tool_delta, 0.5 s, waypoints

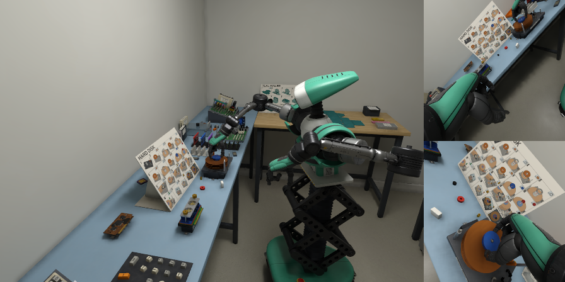R 10 656 1417, 0 100 0, -96 1 -26, 30, tips 15 15 124, 15 77 125, 6 44 66, -10 41 59, -22 41 54. L 244 541 902, 1 100 0, 87 -1 -49, 38, tips 15 -10 125, 15 -83 126, 6 -43 74, -10 -40 66, -22 -39 59. Base. Camera 762, -1 37 93, 100 2 0

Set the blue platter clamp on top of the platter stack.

R500500510500500500485t501505499i501494499m500500500r500500500l501499501 L500500500500500500501t500500500i500500500m500500500r500500500l500500500 B500500500
